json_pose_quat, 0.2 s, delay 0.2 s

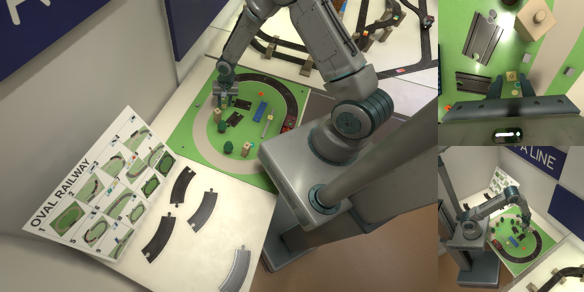R 504 176 829, -1 0 -100, 45 89 0, 36. Base. Camera -109 516 1617, 45 -23 -86, -43 -90 2
{"arm": {"position": [0.504, 0.176, 0.829], "rotation": [0.004, -0.231, -0.973, 0.000], "gripper": 0.036}, "base": [0.000, 0.000, 0.000]}

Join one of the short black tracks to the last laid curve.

{"arm": {"position": [0.452, 0.172, 0.862], "rotation": [0.000, -0.401, -0.916, 0.002]}}
